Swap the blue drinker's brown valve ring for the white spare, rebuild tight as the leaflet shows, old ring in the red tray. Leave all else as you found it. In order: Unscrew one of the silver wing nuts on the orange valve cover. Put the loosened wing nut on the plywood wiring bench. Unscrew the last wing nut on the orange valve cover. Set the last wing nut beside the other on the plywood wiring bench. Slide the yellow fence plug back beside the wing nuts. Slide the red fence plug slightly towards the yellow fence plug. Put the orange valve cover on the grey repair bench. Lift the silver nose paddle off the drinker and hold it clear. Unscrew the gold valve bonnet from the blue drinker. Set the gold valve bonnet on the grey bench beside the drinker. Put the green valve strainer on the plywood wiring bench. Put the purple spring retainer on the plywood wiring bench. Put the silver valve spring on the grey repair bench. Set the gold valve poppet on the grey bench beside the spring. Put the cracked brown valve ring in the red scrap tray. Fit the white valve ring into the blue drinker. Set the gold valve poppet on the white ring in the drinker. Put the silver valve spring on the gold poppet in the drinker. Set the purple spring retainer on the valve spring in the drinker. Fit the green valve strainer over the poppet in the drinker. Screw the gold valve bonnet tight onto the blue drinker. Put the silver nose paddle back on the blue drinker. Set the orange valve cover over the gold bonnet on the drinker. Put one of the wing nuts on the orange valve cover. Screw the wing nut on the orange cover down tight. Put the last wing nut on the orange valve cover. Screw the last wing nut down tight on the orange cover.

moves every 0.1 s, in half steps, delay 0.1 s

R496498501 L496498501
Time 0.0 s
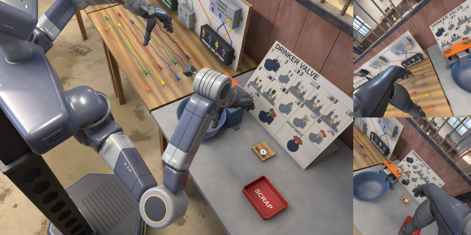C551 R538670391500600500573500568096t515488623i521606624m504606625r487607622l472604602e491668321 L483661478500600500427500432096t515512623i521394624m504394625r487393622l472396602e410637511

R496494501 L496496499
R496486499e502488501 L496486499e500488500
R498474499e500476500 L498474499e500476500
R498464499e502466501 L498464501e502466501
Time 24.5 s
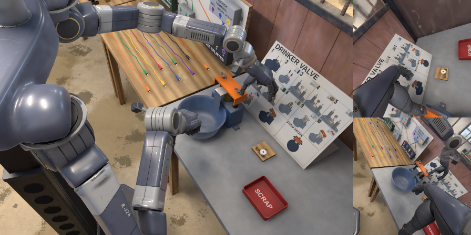C551 R503689386500600500553500585096t515488623i524605624m506606625r490540566l478539560e483662289 L573696437500600500404500529085t521503625i524403626m506403626r490460566l479461559e476642477

L502498518t494497500
L497498518t493498500
L493498519t493500499e496494509
L490500520t492501499
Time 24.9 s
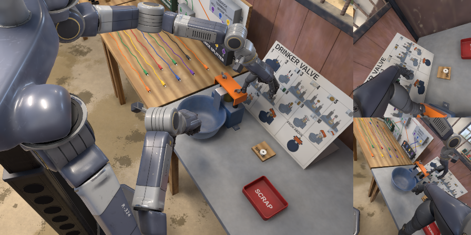C551 R503689386500600500553500585096t515488623i524605624m506606625r490540566l478539560e483662289 L574696440500600500404500529081t519499625i524403626m506403626r490460566l479461559e476642477

L486500518t493503499
L482500512t495505499
L480500507t496506499
L479500505t498507499
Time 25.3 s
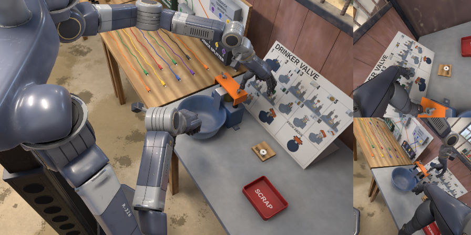C551 R503689386500600500553500585096t515488623i524605624m506606625r490540566l478539560e483662289 L572696443500600500404500529080t513498625i524403626m506403626r490460566l479461559e474641480

L480498501t499508499
L482498497t501508499
L482498491t502507499
L485498488t503504499
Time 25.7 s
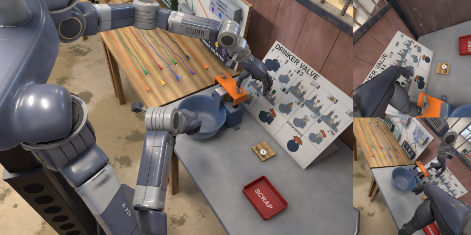C551 R503689386500600500553500585096t515488623i524605624m506606625r490540566l478539560e483662289 L569696444500600500404500529085t511503624i524403626m506403626r490460566l479461559e472642483

L491498486t503499501
L493498484t502497501
L495500490t502497501
hold
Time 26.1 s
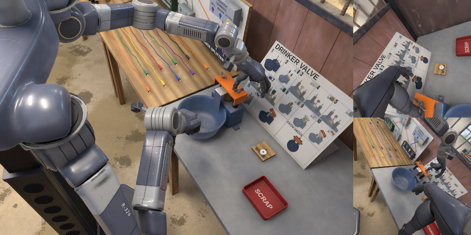C551 R503689386500600500553500585096t515488623i524605624m506606625r490540566l478539560e483662289 L566696441500600500404500529087t514505624i524403626m506403626r490460566l479461559e471643483

hold
hold
Lt500499500
hold
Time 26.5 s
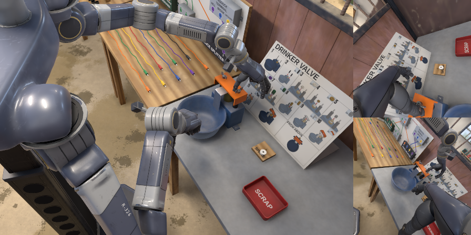C551 R503689386500600500553500585096t515488623i524605624m506606625r490540566l478539560e483662289 L566696441500600500404500529086t515504625i524403626m506403626r490460566l479461559e471643483

L496496499
hold
hold
hold
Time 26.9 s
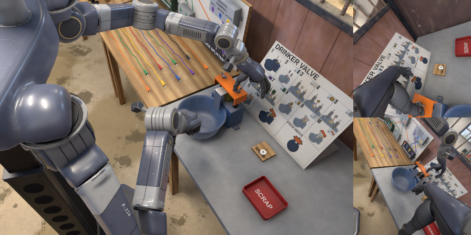C551 R503689386500600500553500585096t515488623i524605624m506606625r490540566l478539560e483662289 L566696440500600500404500529085t515503625i524403626m506403626r490460566l479461559e471643483

L488500504t500492500i500507500m500508500
L481500505t500489500i500511500m500511500
L476500508t500490500i500510500m500512500
L476500508t500490500i500510500m500512500
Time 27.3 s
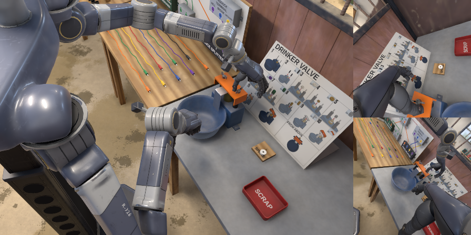C551 R503689386500600500553500585096t515488623i524605624m506606625r490540566l478539560e483662289 L564696441500600500404500529072t515497625i524409626m506410626r490460566l479461559e470643485

L477502508t500490500i500510500m500512500
L478502507t500490500i500510500m500512500
L476500506t500491500i500512500m501512500e486498514
L478500507t500491500i500508500m501506500
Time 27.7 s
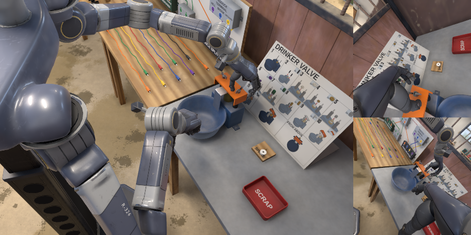C551 R503689386500600500553500585096t515488623i524605624m506606625r490540566l478539560e483662289 L560696443500600500404500529047t515485625i524422626m506424626r490460566l479461559e466645488

L486500503t500491500i500507500m500505500
Lt500496500i500504500
L498498499t500500499
Lt500498500
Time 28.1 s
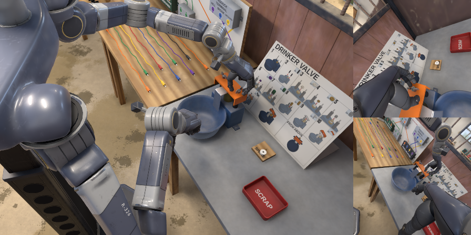C551 R503689386500600500553500585096t515488623i524605624m506606625r490540566l478539560e483662289 L557697444500600500404500529029t515475625i524431626m506432626r490460566l479461559e463645490

Lt500495500i500506500m500505500
Lt500495500i500507500m500506500
Lt500494500i500507500m500506500
Lt500495500i500507500m500506500
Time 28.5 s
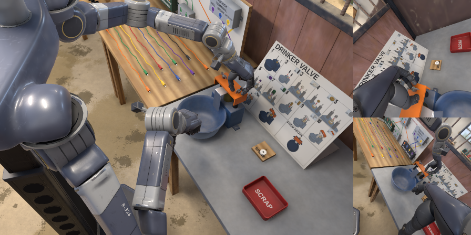C551 R503689386500600500553500585096t515488623i524605624m506606625r490540566l478539560e483662289 L557697444500600500404500529021t515472625i524437626m506436626r490460566l479461559e464645490

Lt500495500i500507500m500506500
Lt500495499i500507499m500506499
Lt500495500i500506499m500501499
Lt500495500i500502499
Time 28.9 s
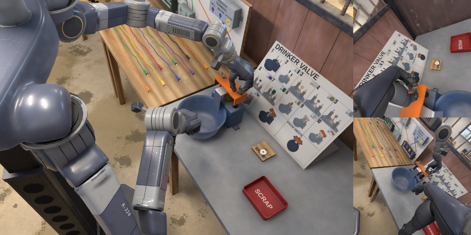C551 R503689386500600500553500585096t515488623i524605624m506606625r490540566l478539560e483662289 L557696444500600500404500529009t515466624i524444626m506442626r490460566l479461559e464645490

Lt500498499i499503499m500504499
Lt501492497i498506498m500508497r500499498l500500498
L497498501500498500500t501490496i498508497m500509496r500500497l501500497
L497498501500488500500t501489496i498508497r500500497
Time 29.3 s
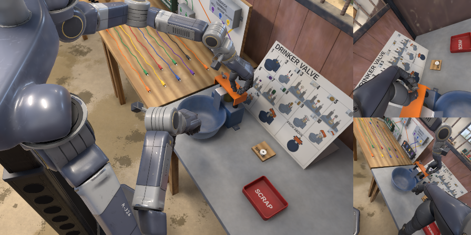C551 R503689386500600500553500585096t515488623i524605624m506606625r490540566l478539560e483662289 L557696443500600500404500529006t515465624i524445626m506442626r490460566l478461559e464645490

L496496500500474500500t501488496i498508497m499509496r500500497l501499497
L496494500500468500500t501486495i498508497r500500497
L496492500500468500500t501485495i498509497m499509496r500500497l500500498
L497490501500472500500t501486495r500500497l500500498
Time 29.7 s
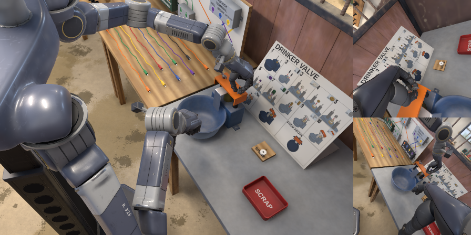C551 R503689386500600500553500585096t515488623i524605624m506606625r490540566l478539560e483662289 L557696443500600500401500513004t516464624i524446626m506443626r490460562l479460555e464645489

L497488501500478500500t501486495m500511495l500500498
L496480500500488500500r500499497l500499498e509486499
L490470503
L475472514500498500500
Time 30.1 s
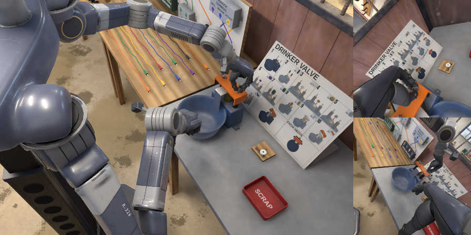C551 R503689386500600500553500585096t515488623i524605624m506606625r490540566l478539560e483662289 L557694444500600499400500497003t516464624i525447626m507443626r490460559l479460553e465644488

L456480526m499510496r499499498l500499498
L433490538500498500500
L417498549e424510546
L411502553500498500500m499510495r500498499e412510545
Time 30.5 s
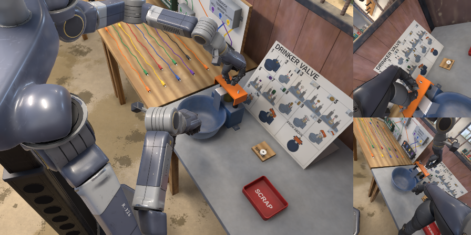C551 R503689386500600500553500585096t515488623i524605624m506606625r490540566l478539560e483662289 L548689449500600500400500495003t516464624i525447626m507443626r490459556l478458551e458644494

L408502554e408510537
L408504554499498502500e402510531
L408502554499496502500e398508525
L409502552e395504517
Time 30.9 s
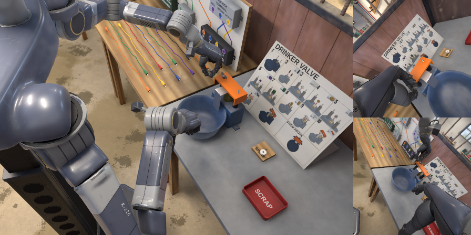C551 R503689386500600500553500585096t515488623i524605624m506606625r490540566l478539560e483662289 L528690461500600499400500494003t516464624i525447626m507444626r490457556l478458551e436646503

L409504552502498501500e391500509
L409508552e389498500
L411516551499498502500e386498490
L417534549499496502500e393504478
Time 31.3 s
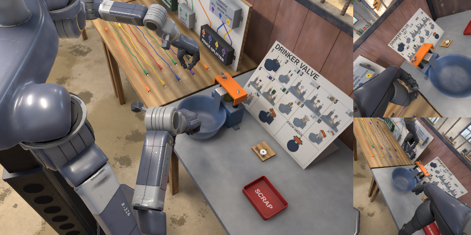C551 R503689386500600500553500585096t515488623i524605624m506606625r490540566l478539560e483662289 L508691473501600500400501491003t516464624i525447626m507444626r490457555l478458551e411647505

L428554543e406508470
L445574532e429518466
L462590522e453526467
L479600511e480530473
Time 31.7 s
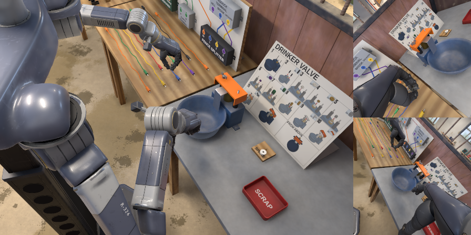C551 R502689386500600500553500585096t515488623i524605624m506606625r490540566l478539560e483662289 L493703482500600500401500490003t516464624i525447626m507444626r490457555l478458551e390649498

L490602505e502518490
L496600500e513522494
L498594499e514534486
L499580497e512536481
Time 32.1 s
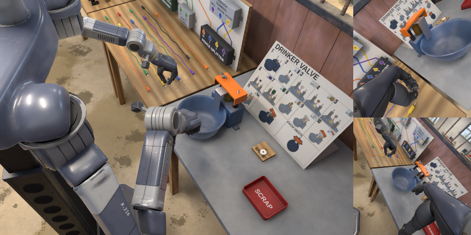C551 R503689386500600500553500585096t515488623i524605624m506606625r490540566l478539560e483662289 L490725484500600500401500490003t516464624i525447626m507444626r490457555l478458551e389655494

L497562497e511528483
L496542499
L498526499
L499518497
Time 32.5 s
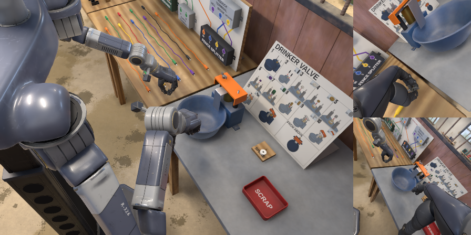C551 R503689386500600500553500585096t515488623i524605624m506606625r490540566l478539560e483662289 L490740484500600500401500490003t516464624i525447626m507444626r490457555l478458551e391661491

L498514499
L500508500
hold
Lt502484494i497507497
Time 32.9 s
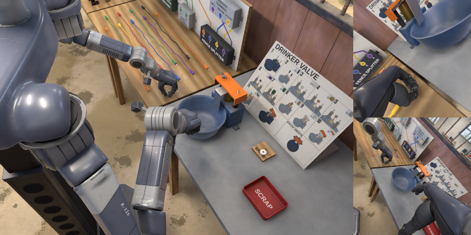C551 R503689386500600500553500585096t515488623i524605624m506606625r490540566l478539560e483662289 L490743484500600500401500490003t516464624i525448625m507444626r490457555l478458551e392662490

hold
Lt501488496i498505498m499507497
L498498499t500496499i500502499m500502499
Lt500501500i501500500m500499500
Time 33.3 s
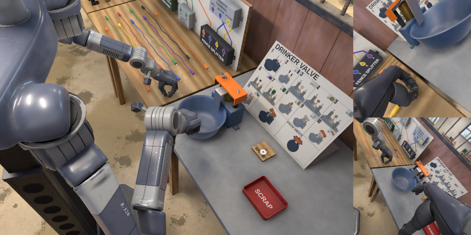C551 R503689386500600500553500585096t515488623i524605624m506606625r490540566l478539560e483662289 L490743484500600500401500489003t516464624i524447625m506444626r490457555l478458551e392662490

L498498499t500502500i500498500m501498500
L498494499t500503500i500497500m500497500
L498482499t500504500i500496500m500496500
L498466499t500512500i501484500m500487499r500502504l500501504
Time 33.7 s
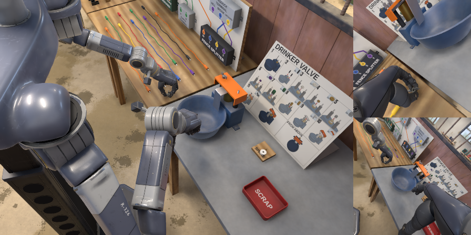C551 R503689386500600500553500585096t515488623i524605624m506606625r490540566l478539560e483662289 L490743484500600500401500490009t515467624i525445626m507441626r490457555l478458551e392662490

L498448499t500519500i501478500m500481500l500501503
L498432499t500525500i500477500m500476500r500502507l501502506
L498414499t500527500i498473500m500475500r500500504l500501503
L499402497i498479500m500481500r500500503
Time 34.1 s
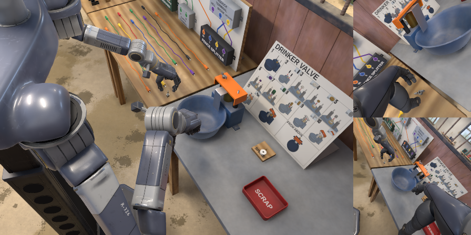C551 R503689386500600500553500585096t515488623i524605624m506606625r490540566l478539560e483662289 L490732484500600500401500489046t515485624i526424626m507423626r490459560l478460554e390658493

L501398498t500510500r500500502l500500502
L508398497r500500502
L523400492r500500502e524458533
L537408487r500500502l501500502e546460537
